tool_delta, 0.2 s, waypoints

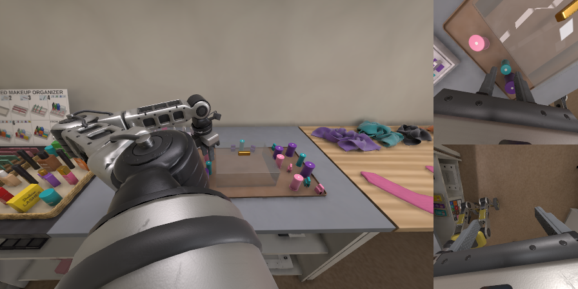R 361 49 -401, 0 100 0, 32 0 -95, 110. L -34 368 442, 10 99 9, 65 0 -76, 35. Base. Head 71 36. Camera 1273, 0 58 81, 100 0 0

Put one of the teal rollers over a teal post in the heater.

R500500500 L500501505498500513500 B500500500
